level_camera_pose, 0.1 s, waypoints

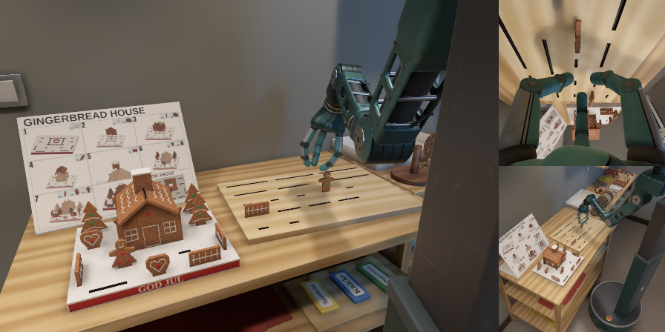R 176 334 881, -29 95 -14, -10 -18 -98, 30, tips 0 -23 152, 20 12 152, -20 12 152. Base. Camera 448, -1 36 93, 100 2 0
R544583470471595486490482402030t500500500i500500500m500500500 B500500500

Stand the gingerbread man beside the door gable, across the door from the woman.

R549585473469594488485483403030 B501500500
